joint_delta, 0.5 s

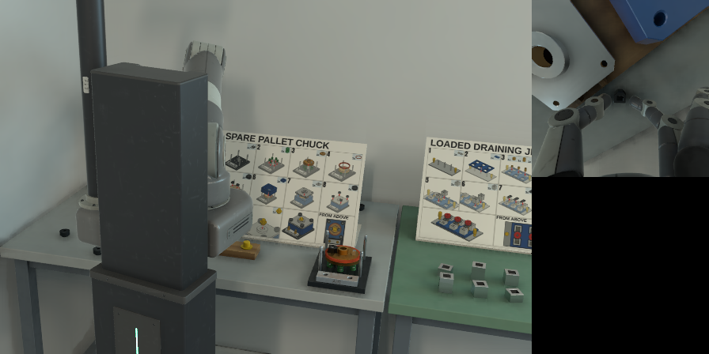R joints -27 67 12 58 -29 63 -43, 670 394 781, 2 4 -100, 45 89 4, 30, tips 0 -28 176, 30 123 159, 0 25 178, -30 122 159. Torso joints 742. Base. Camera -1125 -732 1575, 85 41 -34, 44 -90 3

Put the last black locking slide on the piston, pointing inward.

R500507500498501493502492t500504500i500502498m500496500r500503498 B500500500
